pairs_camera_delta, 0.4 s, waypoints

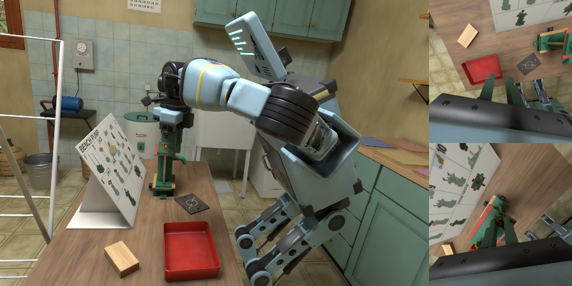R -191 -23 1019, -11 94 32, 56 -20 80, 16. L -114 21 730, -12 94 33, 27 -29 92, 25. Base. Camera 537, 11 -94 -32

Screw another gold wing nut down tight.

R: position x=+0 y=+0 z=-1 rotation rx=-1.5 ry=+12.7 rz=+4.3 grip=-16 | L: position x=+0 y=+1 z=+0 | base forward=+0 left=+0 turn_left=+0.0
